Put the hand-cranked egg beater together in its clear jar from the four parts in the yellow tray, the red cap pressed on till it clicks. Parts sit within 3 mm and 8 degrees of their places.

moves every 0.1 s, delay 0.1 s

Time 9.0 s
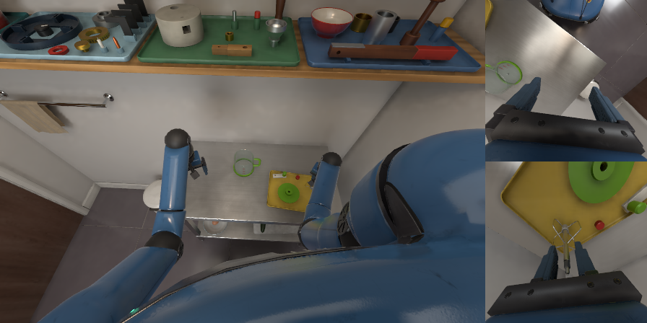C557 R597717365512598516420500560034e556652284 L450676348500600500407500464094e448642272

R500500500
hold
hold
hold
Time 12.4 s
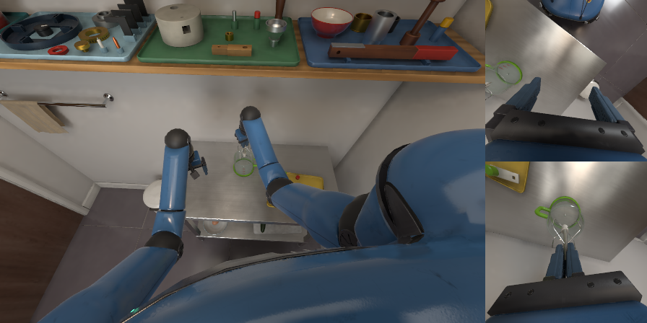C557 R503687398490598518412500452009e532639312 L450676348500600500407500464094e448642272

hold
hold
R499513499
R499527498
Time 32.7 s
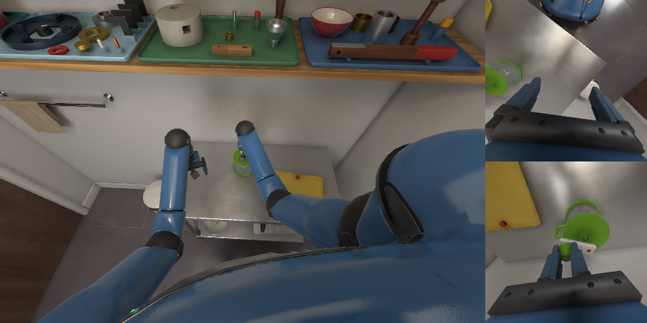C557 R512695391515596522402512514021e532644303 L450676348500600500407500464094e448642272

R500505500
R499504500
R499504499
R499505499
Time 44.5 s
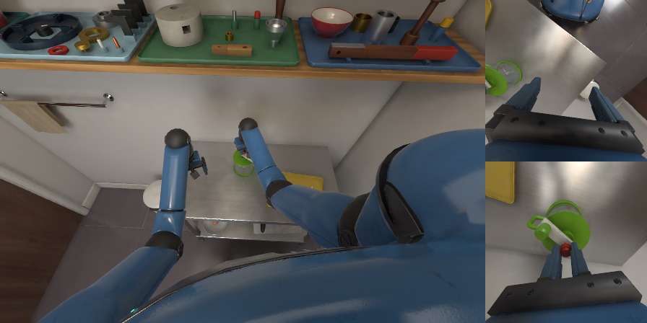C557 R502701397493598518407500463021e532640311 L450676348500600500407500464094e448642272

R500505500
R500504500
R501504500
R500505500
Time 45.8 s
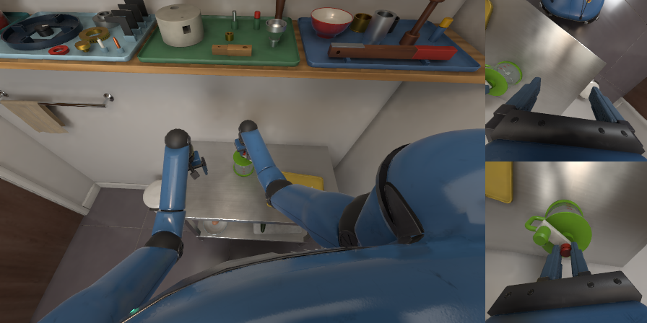C557 R502703398493598519407500463021e532640312 L450676348500600500407500464094e448642272

R499495501
hold
hold
hold
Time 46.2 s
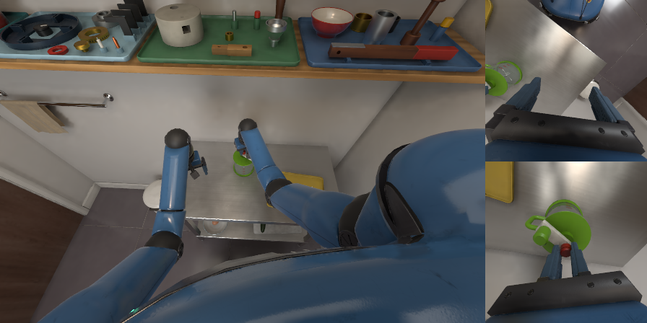C557 R502702398493598518407500463021e532639312 L450676348500600500407500464094e448642271

hold
R501502499
R501504499500500500514
R501503499
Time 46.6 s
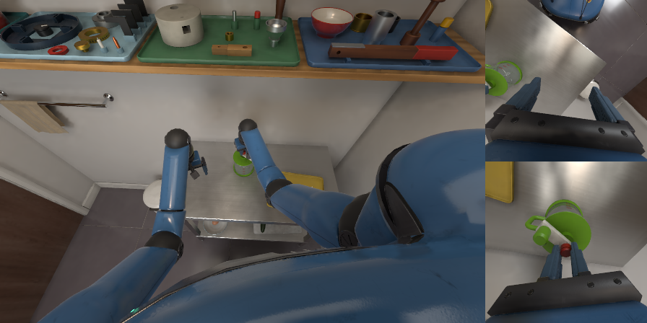C557 R502703398493598518407500463021e532639311 L450676348500600500407500464094e448642271

hold
hold
R500498499
R500487500
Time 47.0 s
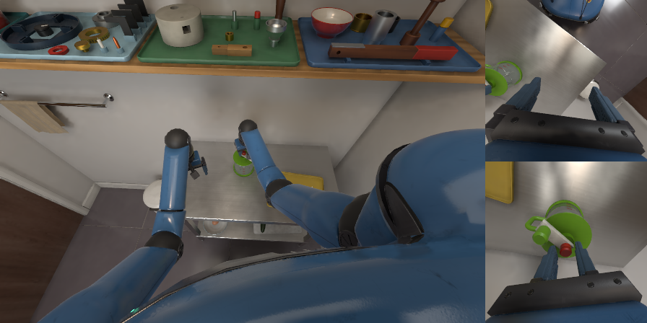C557 R502703398493598518407500463035e532640312 L450676348500600500407500464094e448642272

R500473499
R502461495
R504456489500500500540
R505466484500500500540
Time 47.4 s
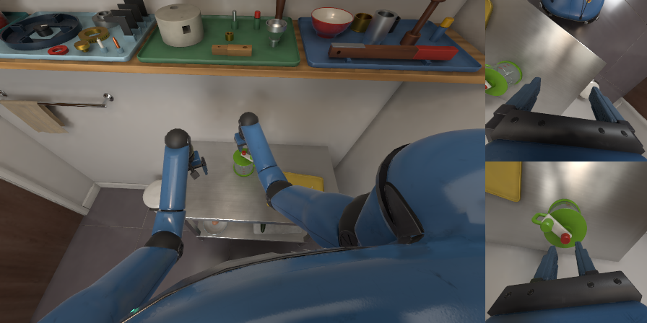C557 R503690396493598519407500463035e532640310 L450677348500600500407500464094e448642271

R506480482500500500540
R504491488499500500540
R501498497499500500540
R500500500500500500535
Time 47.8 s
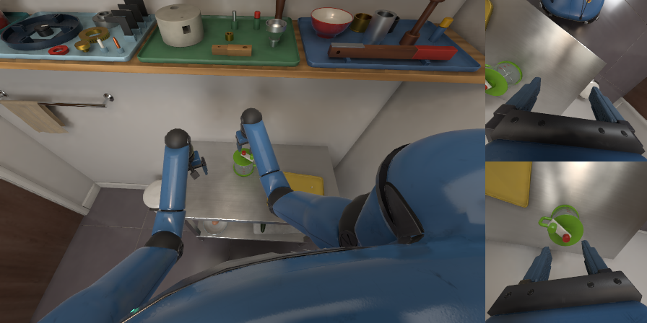C557 R505682391493598519407500463066e534643306 L450676348500600500407500464094e448642272

hold
R500500500
hold
hold
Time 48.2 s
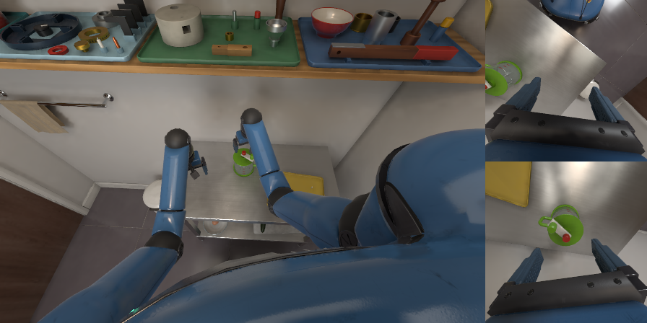C557 R505682391493598519407500463094e534643306 L450677348500600500407500464094e448642271

hold
hold
hold
hold
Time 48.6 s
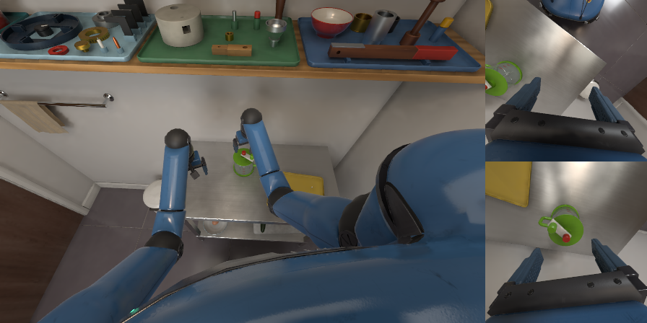C557 R505682391493598519407500463094e534643306 L450676348500600500407500464094e448642272

hold
hold
hold
hold
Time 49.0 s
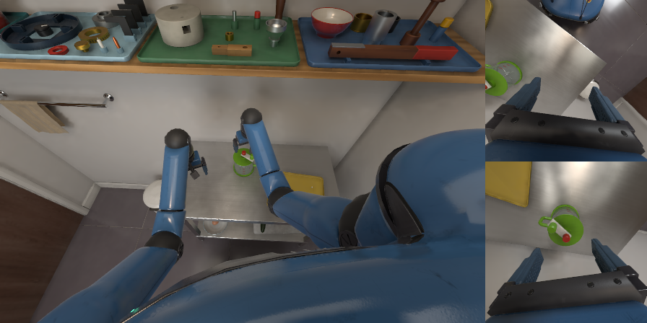C557 R505682391493598519407500463094e534643306 L450676348500600500407500464094e448642272

done
